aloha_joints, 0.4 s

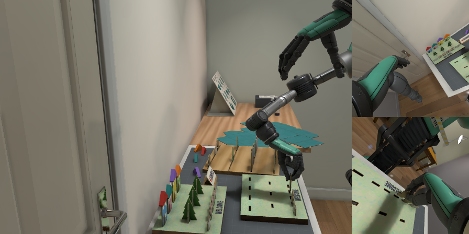R joints 63 5 -85 65 106 -89 -125, 342 91 105, -5 26 -96, -100 6 7, 0, tips 15 40 125, 24 54 125, 7 54 125, -10 43 56, -22 42 51. L joints -4 79 51 116 86 -102 18, 348 431 506, 0 0 -100, -100 -1 0, 96, tips 15 12 123, 21 -106 124, 4 -106 125, -13 -107 122, -28 -104 102. Torso joints 387. Base. Camera 485 1252 621, 20 -95 -25, -98 -20 -4
[-0.063, 1.386, 0.897, 2.017, 1.507, -1.776, 0.309, 1.00, 0.015, 0.012, 0.123, 0.021, -0.106, 0.124, 0.004, -0.106, 0.125, -0.013, -0.107, 0.122, -0.028, -0.104, 0.102, 1.098, 0.093, -1.476, 1.135, 1.852, -1.551, -2.177, 0.00, 0.015, 0.040, 0.125, 0.024, 0.054, 0.125, 0.007, 0.054, 0.125, -0.010, 0.043, 0.056, -0.022, 0.042, 0.051, 0.387, 0.000, 0.000, 0.000]

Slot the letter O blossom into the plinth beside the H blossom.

[-0.064, 1.383, 0.897, 2.018, 1.506, -1.776, 0.308, 1.00, 0.015, 0.012, 0.123, 0.021, -0.106, 0.124, 0.004, -0.106, 0.125, -0.013, -0.107, 0.122, -0.028, -0.104, 0.102, 1.111, 0.051, -1.514, 1.085, 1.867, -1.565, -2.235, 0.00, 0.016, 0.055, 0.119, 0.023, 0.048, 0.123, 0.006, 0.047, 0.122, -0.010, 0.043, 0.056, -0.021, 0.042, 0.051, 0.387, 0.000, 0.000, 0.000]
